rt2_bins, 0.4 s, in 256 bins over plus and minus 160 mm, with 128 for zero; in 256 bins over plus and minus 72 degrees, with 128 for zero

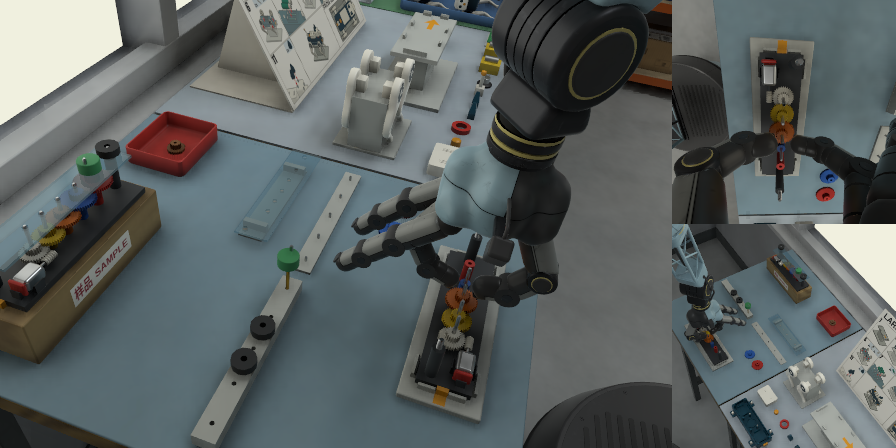R 538 144 58, 5 0 -100, 100 -6 5, 14, tips 0 -20 158, 30 124 157, 0 17 160, -30 124 157. Camera 595 589 502, 15 -74 -66, -96 -26 8

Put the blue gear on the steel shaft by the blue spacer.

0 145 106 142 128 128 128 231 128 128 128 128 128 128 128 128 128 128 128 128
